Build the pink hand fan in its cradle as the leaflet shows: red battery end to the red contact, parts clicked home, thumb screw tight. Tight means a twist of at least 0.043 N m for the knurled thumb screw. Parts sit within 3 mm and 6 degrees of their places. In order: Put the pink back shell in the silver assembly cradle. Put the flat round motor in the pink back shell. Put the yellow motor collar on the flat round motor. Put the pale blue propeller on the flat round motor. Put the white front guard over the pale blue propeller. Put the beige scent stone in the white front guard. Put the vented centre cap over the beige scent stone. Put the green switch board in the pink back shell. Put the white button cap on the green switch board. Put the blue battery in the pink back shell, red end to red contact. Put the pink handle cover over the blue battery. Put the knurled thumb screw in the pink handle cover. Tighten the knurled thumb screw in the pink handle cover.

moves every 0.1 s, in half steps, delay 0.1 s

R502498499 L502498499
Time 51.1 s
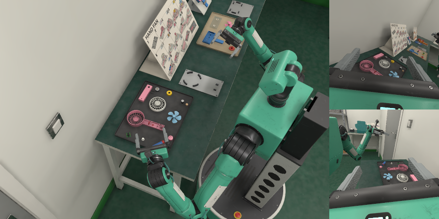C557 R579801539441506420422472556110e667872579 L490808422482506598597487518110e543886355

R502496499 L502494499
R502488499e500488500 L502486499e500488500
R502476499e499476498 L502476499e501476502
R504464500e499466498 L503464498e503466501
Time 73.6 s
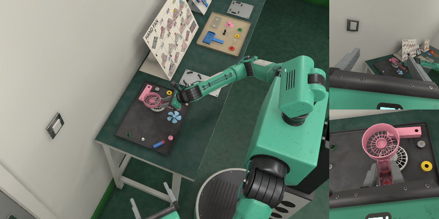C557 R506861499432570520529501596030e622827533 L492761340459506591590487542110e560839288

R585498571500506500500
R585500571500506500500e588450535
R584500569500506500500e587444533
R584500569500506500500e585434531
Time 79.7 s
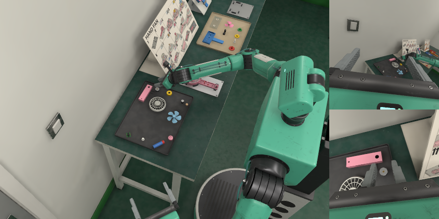C557 R495865534437570532545500589035e621820539 L492762340459507591590487542110e560839288

R500506500
hold
hold
R503516495e499514488
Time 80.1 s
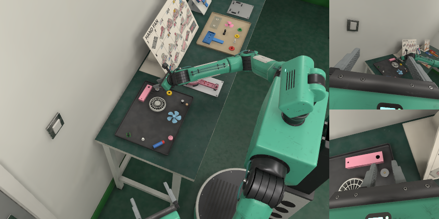C557 R494866533436570532545500589035e620821537 L492761340459506591590487542110e560840288

R502532491
R502538491
R501530498
R502520499
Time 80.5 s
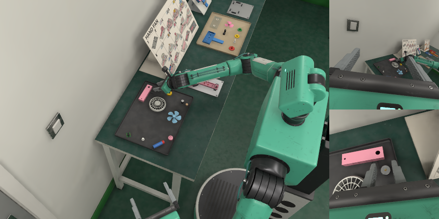C557 R494873532436570532545500589035e620824535 L492761340459506591590487542110e560839288

R502510499
hold
hold
R502498499500500500465
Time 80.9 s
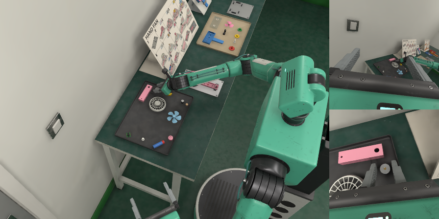C557 R494875532436570532545500589035e620825534 L492761340459506591590487542110e560839288

hold
hold
hold
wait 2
R502476501
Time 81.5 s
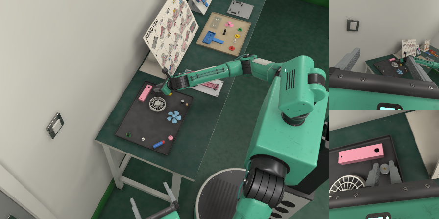C557 R494875532436570532545500589023e620825534 L492761340459506591590487542110e560839288

R507452502
R523432510500502500500
R546430517500504500500
R571448527500506500500
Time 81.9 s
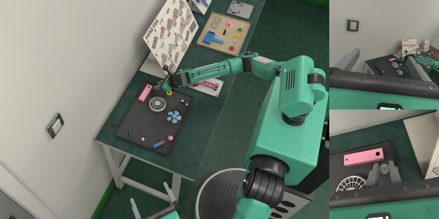C557 R496867533436570533546500589023e622822537 L492761340459506591590487542110e560839288

R588476535500506500500
R595492537501506502500
R597498537501506502500
R598500536500506500500
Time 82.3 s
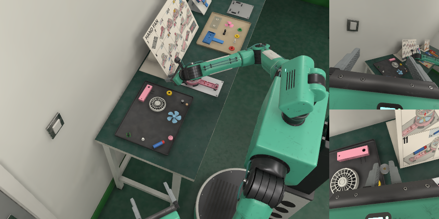C557 R513860540437569535549500587023e637814544 L492761340459506591590487542110e560839288

R597498537500506500500
R595500537500506500500
R592506536500506500500
R576520528
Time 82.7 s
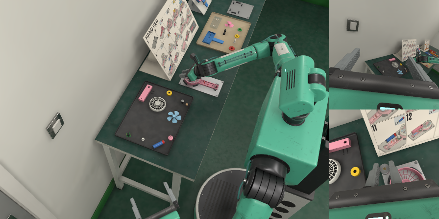C557 R533860548439569538553500585023e655802549 L492761340459506591590487542110e560839288

R555536521500504500500
R532544512
R514540505e506522490
R506524498
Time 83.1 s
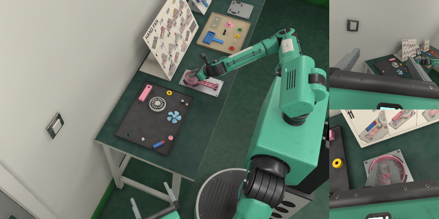C557 R545866552440569540555500583023e663795550 L492761340459506591590487542110e560839288

hold
hold
hold
R501502498
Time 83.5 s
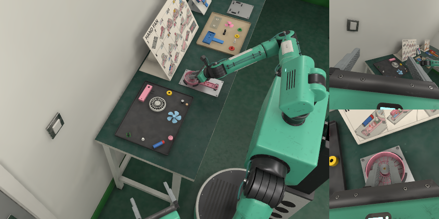C557 R546870553440569540556500583023e664798549 L492761340459507591590487542110e560839288

R501504498
R501510498
R502512499
R502512499
